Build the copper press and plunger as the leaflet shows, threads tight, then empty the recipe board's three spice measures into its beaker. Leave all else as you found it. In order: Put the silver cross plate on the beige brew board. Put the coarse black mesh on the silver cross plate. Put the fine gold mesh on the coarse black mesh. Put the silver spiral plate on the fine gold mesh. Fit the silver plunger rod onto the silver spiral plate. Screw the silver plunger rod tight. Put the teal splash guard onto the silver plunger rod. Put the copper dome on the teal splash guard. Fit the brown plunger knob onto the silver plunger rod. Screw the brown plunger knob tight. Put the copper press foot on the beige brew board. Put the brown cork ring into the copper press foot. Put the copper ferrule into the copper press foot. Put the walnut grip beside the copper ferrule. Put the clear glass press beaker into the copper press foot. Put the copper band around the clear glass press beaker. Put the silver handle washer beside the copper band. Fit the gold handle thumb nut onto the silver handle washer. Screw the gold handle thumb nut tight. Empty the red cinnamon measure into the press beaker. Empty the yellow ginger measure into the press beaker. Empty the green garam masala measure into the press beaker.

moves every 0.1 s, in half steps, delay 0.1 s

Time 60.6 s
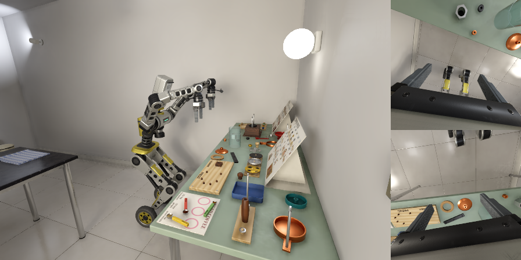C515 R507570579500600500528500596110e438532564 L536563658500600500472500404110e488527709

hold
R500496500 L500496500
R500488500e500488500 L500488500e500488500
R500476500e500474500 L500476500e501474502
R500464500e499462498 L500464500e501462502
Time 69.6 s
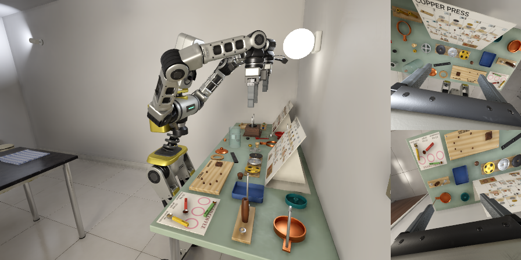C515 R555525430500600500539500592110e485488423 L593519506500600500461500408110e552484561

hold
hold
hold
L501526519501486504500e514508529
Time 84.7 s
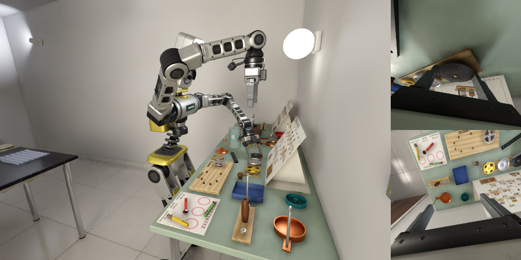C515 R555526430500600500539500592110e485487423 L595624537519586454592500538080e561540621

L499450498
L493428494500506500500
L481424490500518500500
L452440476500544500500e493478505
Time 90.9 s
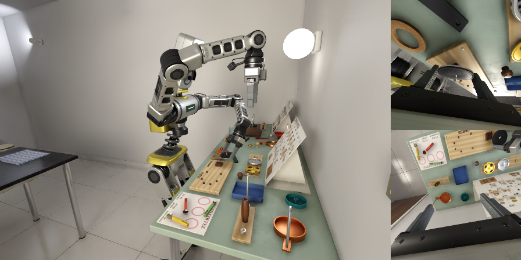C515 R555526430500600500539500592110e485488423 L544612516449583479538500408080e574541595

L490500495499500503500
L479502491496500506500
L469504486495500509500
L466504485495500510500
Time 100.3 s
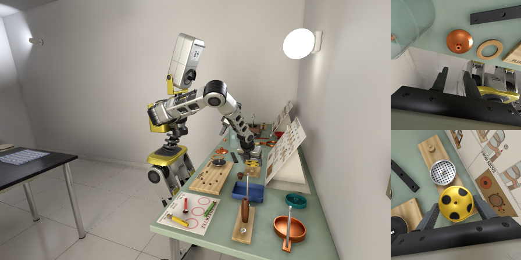C515 R575611492529587540582499442080e520512436 L545595574458589517462500408037e548536633

R421458529500444500500e468502450
R401478537501430502500e472522446
R394492537501424502500e481532456
R404506534503430501500e495536476
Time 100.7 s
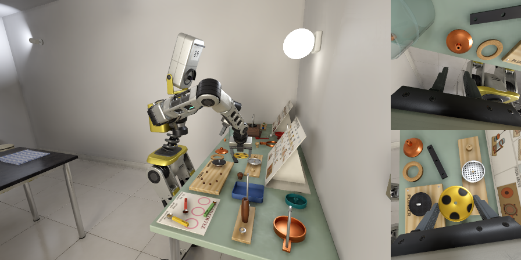C515 R555605499508587549599499486080e514514427 L545595574458589517462500408037e548536633

R420516527502442499500e501530487
R453526516500466500500e511528500
R483530505
R498526501
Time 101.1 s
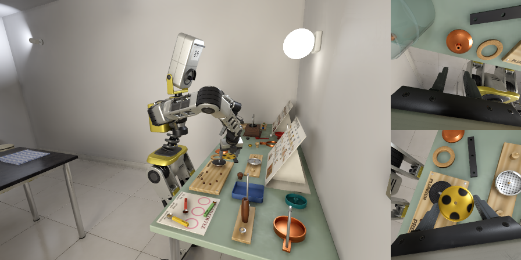C515 R544609502494587549599499513080e515520426 L545595574458589517462500408037e548536633

R500516500
R500508500500500500500
R500502500
hold
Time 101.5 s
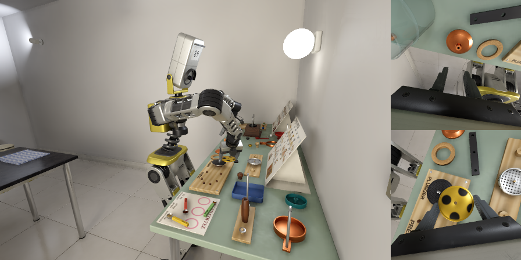C515 R544611502494587549599499513080e516521426 L545595574458589517462500408037e548536633

hold
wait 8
R483502511
R465504525
R456504530
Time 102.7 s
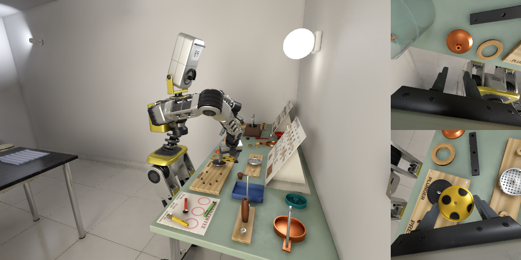C515 R541612505494587549599499513080e517520428 L545595574458589517462500408037e548536633

R458504530501500502500
R465508525
R473512519
R485508510
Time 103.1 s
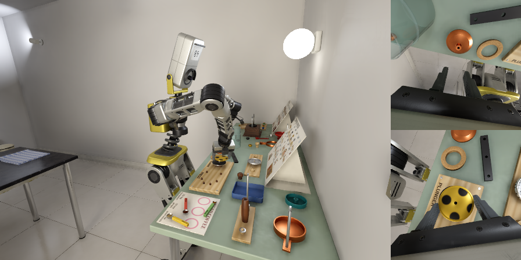C515 R534613510493587550599500513080e519516433 L545595574458589517462500408037e548536633

hold
hold
R500500500
hold
R501504502
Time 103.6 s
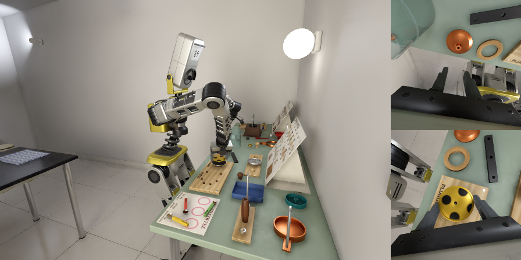C515 R532614510493587550599500513080e520516434 L545595574458589517462500408037e548536633

R501506502
R500510500
R499512498
R500516500
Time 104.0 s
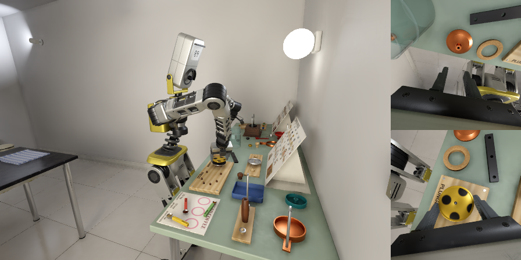C515 R532616511493587550599500513080e520517434 L545595574458589517462500408037e548536633

R500518500
R500512500
hold
hold
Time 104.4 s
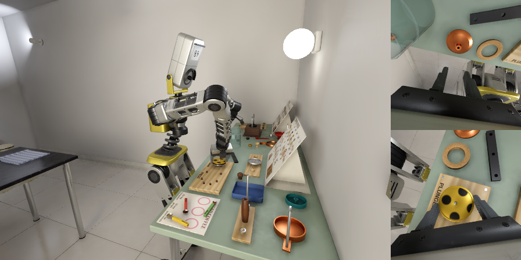C515 R532618511494586550599500513080e521519435 L545595574458589517462500408037e548536633

R500504500500500500513
hold
hold
hold
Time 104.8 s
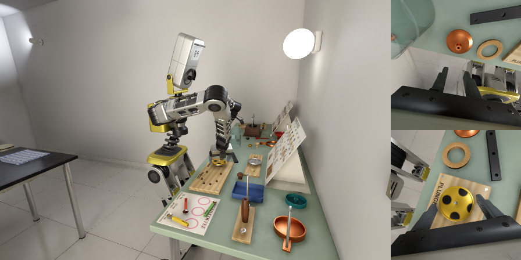C515 R532618511493586550599500513093e521519435 L545595574458589517462500408037e548536633

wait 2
R500496500
R500484500
R500468500
R500452500
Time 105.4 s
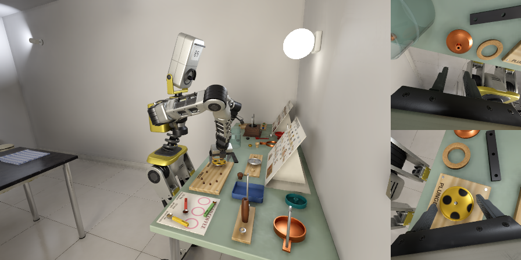C515 R533616511494587550599500513093e520517434 L545595574458589517462500408037e548536633

R500444500
R500460500
hold
hold
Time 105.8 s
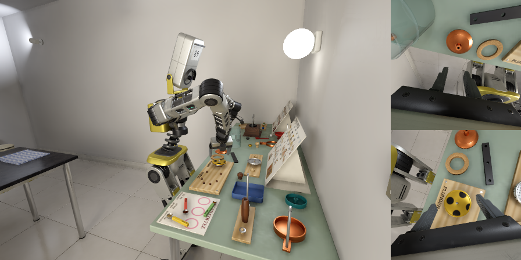C515 R532607510494587550599500513093e517512432 L545595574458589517462500408037e548536633

hold
R531498503500512500500
R562496505500526500503e510488524
R589496508500538500500e516486535
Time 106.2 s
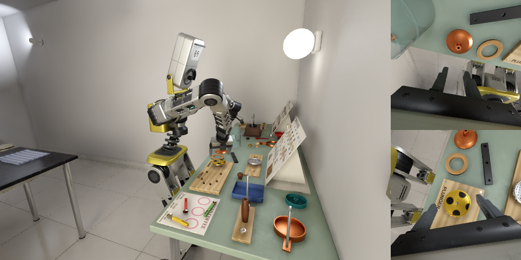C515 R537607511497586550600500507093e518512434 L545595574458589517462500408037e548536633

R604496508498544501500e519490538
R611494508500546500500
R611494508499546498500
R611494508499548498500
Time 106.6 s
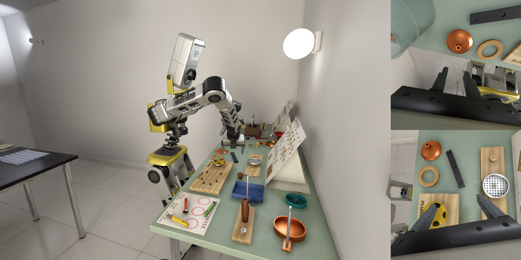C515 R559606513512587548597500475096e522510443 L545595574458589517462500408037e548536633

R609494509499548498503
R601500505499544498500
R587508502499536498500
R553520503500522500500
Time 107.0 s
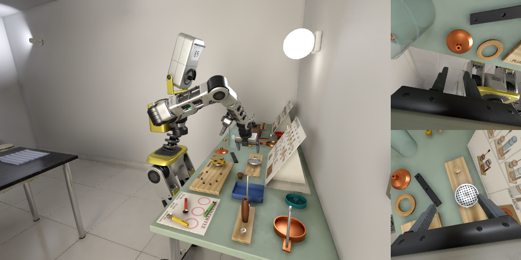C515 R581605514527587541584500445099e527511455 L545595574458589517462500408037e548536633

R522526500500510500500
R504522499
R501514497
R500508500
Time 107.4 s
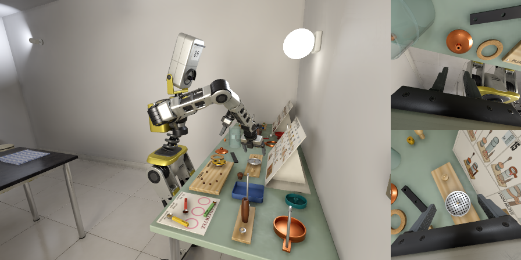C515 R586610515530587539579500439099e529515457 L545595574458589517462500408037e548536633

hold
hold
hold
hold
R498520501
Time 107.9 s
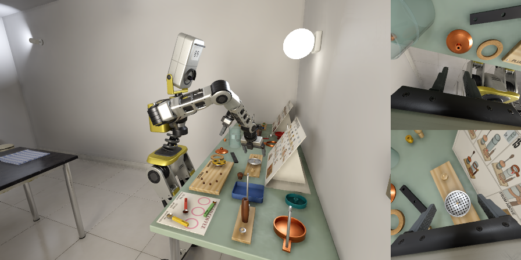C515 R586610515530587539580500439099e529515457 L545595574458589517462500408037e548536633

R497538499502500499500
R497546499
R499542498
R500536500
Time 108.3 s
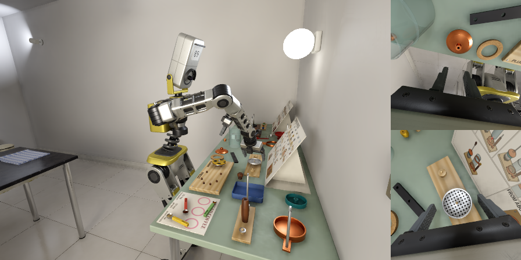C515 R585619514530586540580500439099e531521458 L545595574458589517462500408037e548536633

R500528500
R500516500
R500506500
hold
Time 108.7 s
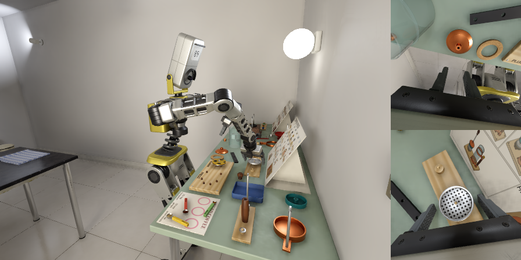C515 R585623514530586540580500439099e531524458 L545595574458589517462500408037e548536633

R500500500500500500460
R500500500500500500460
R500500500500500500460
R500500500500500500490
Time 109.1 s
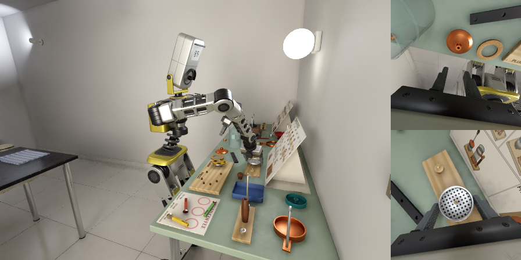C515 R585623514531586540580500439080e531524458 L545595574458589517462500408037e548536633

R500500500500500500490
R500500500500500500490
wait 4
R500476500
R497450499
R493426498500494500500
R477422496500486500500
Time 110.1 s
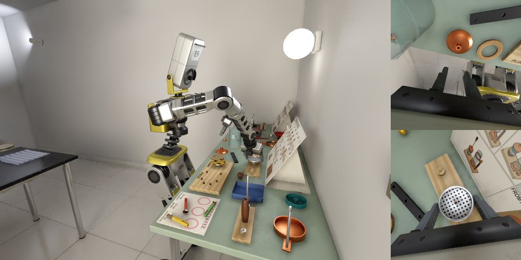C515 R585616514530586540580500440080e529517456 L545595574458589517462500408037e548536633

R440438489500464500500
R402464485500444500500
R382482480501432502500
R377494478501428502500e464528413
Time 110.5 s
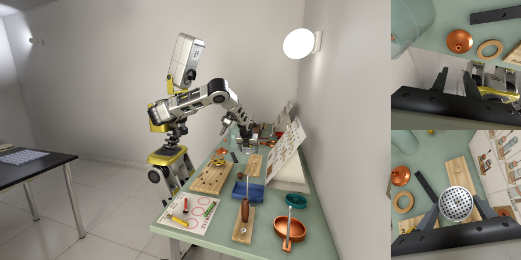C515 R570604512518587547594499466080e522514440 L545595574458589517462500408037e548536633

R385506476501432502500
R402516481501442502500
R440526489501464502500
R475532497
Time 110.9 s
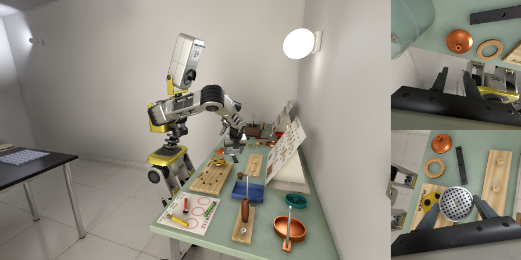C515 R547607507494586550599500512080e517520429 L545595574458589517462500408037e548536633

R496526500
R500518500
hold
hold
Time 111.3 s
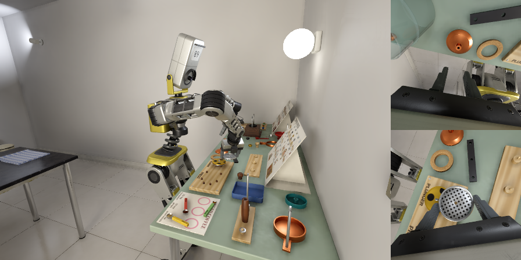C515 R547611507493586550599500513080e518523429 L545595574458589517462500408037e548536633

hold
hold
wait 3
R478502504500498500500
R457504511
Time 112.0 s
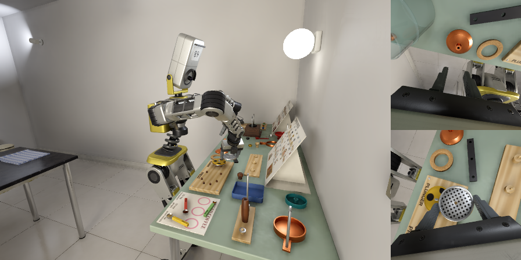C515 R545611507493586550599500513080e518522429 L545595574458589517462500408037e548536633

R449506512
R451506513
R458510512
R467512509
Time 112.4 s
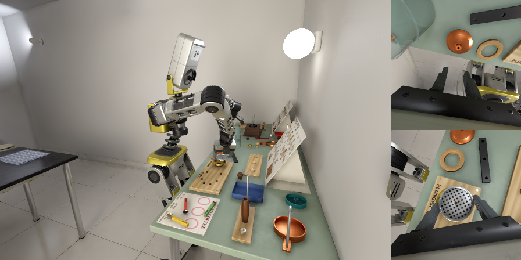C515 R535612510493586550599500514080e519518432 L545595574458589517462500408037e548536633

R480508504
hold
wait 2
R501502502
R501504502
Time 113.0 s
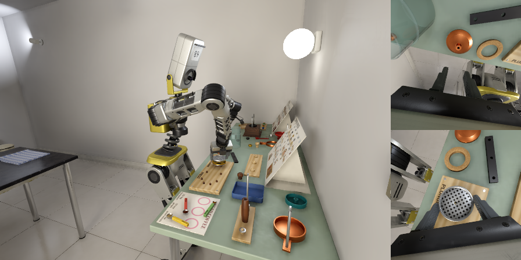C515 R532613510493586550599500514080e519517433 L545595574458589517462500408037e548536633

R500508500
R500512500e506498510
R500516500e510500513
R502516499499500498500e507506508
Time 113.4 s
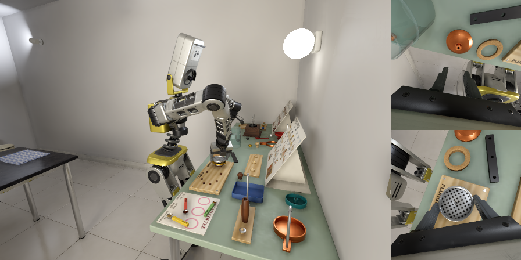C515 R532616511493586550599500514080e521518435 L545595574458589517462500408037e548536633

R500512500
hold
hold
hold
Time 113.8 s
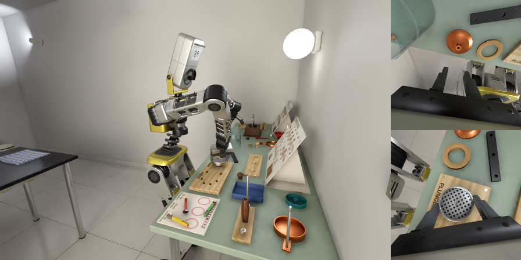C515 R532617511493587550599500514080e521518435 L545595574458589517462500408037e548536633

R500502500500500500513
hold
R500500500
hold
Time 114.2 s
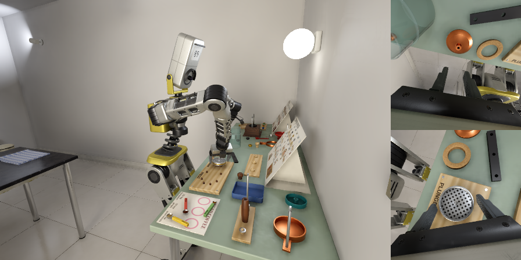C515 R532618511493587550599500514093e521518435 L545595574458589517462500408037e548536633

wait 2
R500492500
R500478500
R500460500
R500444500
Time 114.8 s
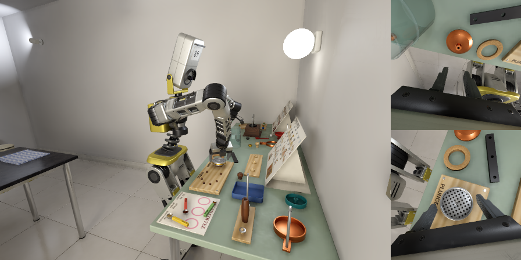C515 R532613511493587550599500514093e519516434 L545595574458589517462500408037e548536633

R500450500
R500474500
hold
hold
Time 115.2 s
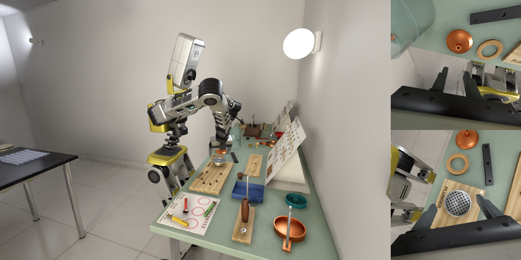C515 R532606511493587549599500514093e517512432 L545595574458589517462500408037e548536633

hold
R506488467496516500495
R514476432491532499489
R518466403486544501500
R520462387482550503493
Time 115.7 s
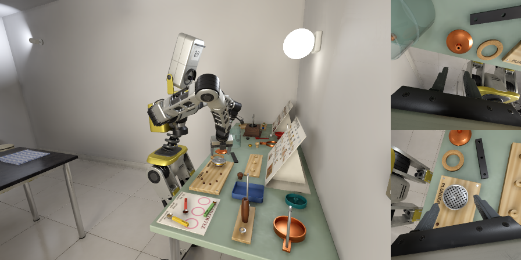C515 R535602498503589545600500494082e508503427 L545595574458589517462500408037e548536633

R521460380482552503500e413460453
R519460379483554505493e408494435
R518460377482556509500e408518431
R518458377483556511493e416532439
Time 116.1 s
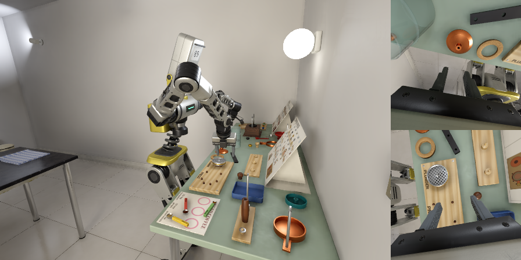C515 R539594476514594532592500460068e489500415 L545595574458589517462500408037e548536633

R520458376483554511500e427542445
R517458375484554513493e439548453
R515460376486556514500e454550465
R515458376487556516493e468544474
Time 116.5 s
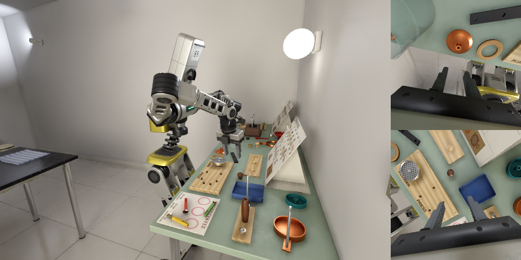C515 R543585450515598515568501427054e475510405 L545595574458589517462500408037e548536633

R515458376487556516500e484524487
R514458376490554517494
R512460383492552518500e509504501
R509470393494550517500
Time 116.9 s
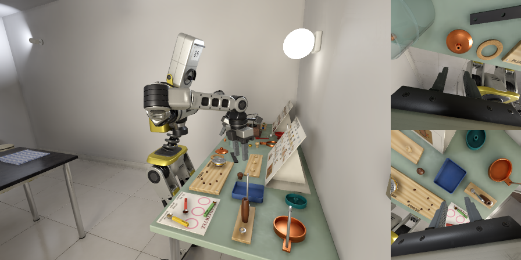C515 R546576424507600503534501406041e473513403 L545595574458589517462500408037e548536633

R507496426496534512500
R505516464498516505500
R502522488499506503500
R500518496
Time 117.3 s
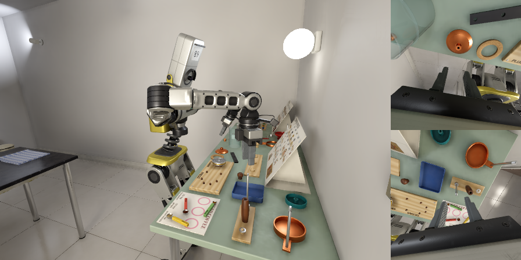C515 R547576411500600501514501401041e475514403 L545595574458589517462500408037e548536633

hold
hold
hold
hold
hold
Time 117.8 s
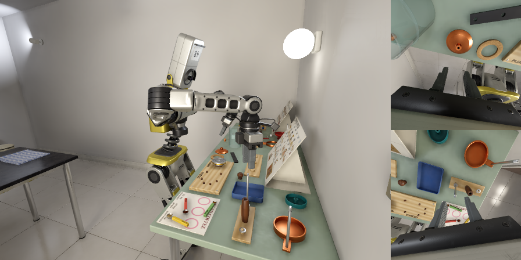C515 R547577410500600501513501401041e476515403 L545595574458589517462500408037e548536633

R501514502
R500530504498500501500
R499544503
R499550503
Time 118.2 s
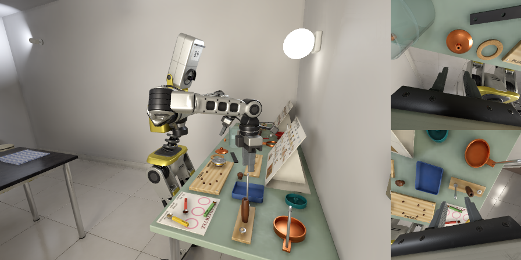C515 R547584411500600500513500401041e476517403 L545595574458589517462500408037e548536633

R498556501e503530492
R500552500e503532492
R500540500
R500526500
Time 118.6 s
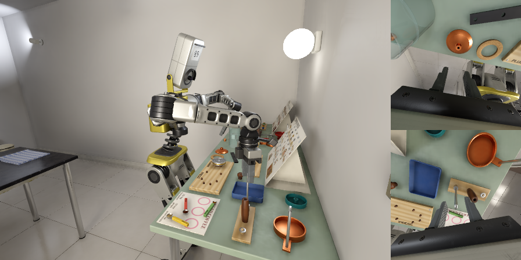C515 R547594411500600500513500401041e477522401 L545595574458589517462500408037e548536633

R500516500
R500508500
R500504500
hold
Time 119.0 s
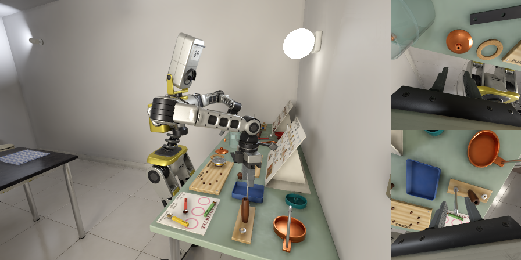C515 R547596411500600500513500401041e478523401 L545595574458589517462500408037e548536633

hold
R500500500500500500460
hold
hold
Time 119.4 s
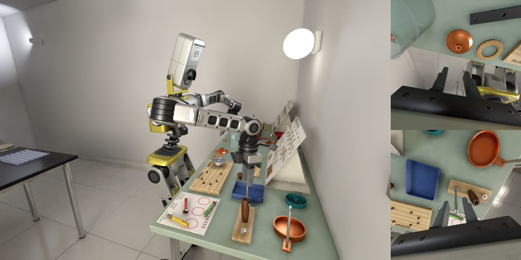C515 R547596411500600500513500401006e478523401 L545595574458589517462500408037e548536633

hold
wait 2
R500474500
R501448502500498500500
R500424511500488500500
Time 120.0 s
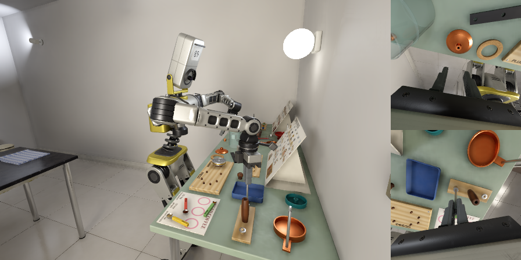C515 R547592411500600500513500401006e477521401 L545595574458589517462500408037e548536633

R498420522500472500500
R495440543500448500500
R493468563500426500500e502482506
R494488571500414500500e509484507
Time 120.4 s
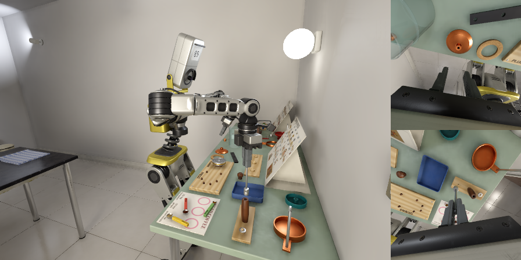C515 R546579418500600500541500409006e476517402 L545595574458589517462500408037e548536633

R493494574500412500500
R493496574500414500500
R492498572500414500500
R492498572501412502500
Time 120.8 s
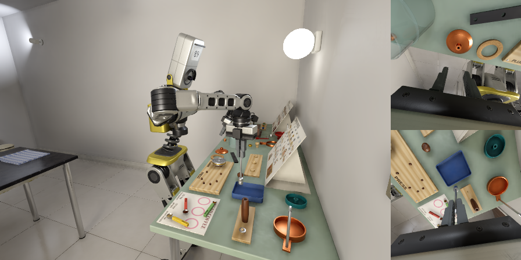C515 R544577433501600499588499452006e480516404 L545595574458589517462500408037e548536633

R493498574501412502500e528492511
R493496574500414500500e529488514
R493496574502414499500e532492515
R492496572502412499500e535494518
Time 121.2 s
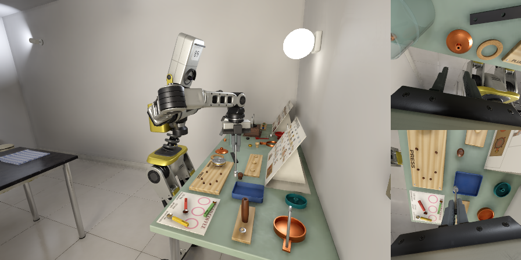C515 R542577451501600499597499523006e486514407 L545596574458589517462500408037e548536633

R492498572501412502500
R492498572500414500500
R492496572500414500500
R494496571500414500500e546494529
